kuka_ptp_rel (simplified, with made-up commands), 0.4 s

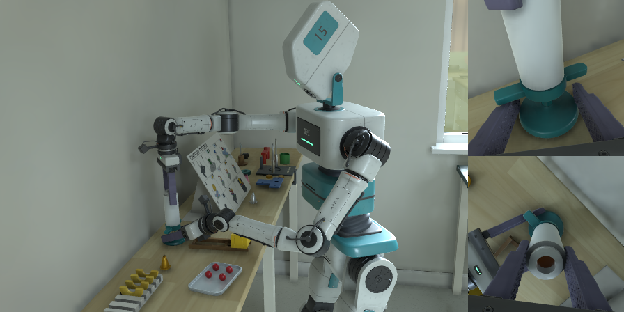R joints 92 12 -82 50 -94 98 30, 604 -121 158, 0 0 -100, 14 -99 0, 48. L joints 35 8 -50 78 -141 30 -8, 605 -121 26, 58 -70 -41, -76 -64 1, 75. Torso joints 400. Base. Camera 747 1501 739, -22 -94 -26, -97 24 -4

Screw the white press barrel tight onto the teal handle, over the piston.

R: PTP_REL {A1 0.02, A2 0.07, A3 0.03, A4 -0.13, A5 0.06, A6 0.08, A7 -0.24}
R: GRIP(32.7)
L: PTP_REL {A1 0.12, A2 -0.01, A3 -0.07, A4 -0.08, A5 0.10, A6 0.08, A7 -0.12}
L: GRIP(67.1)
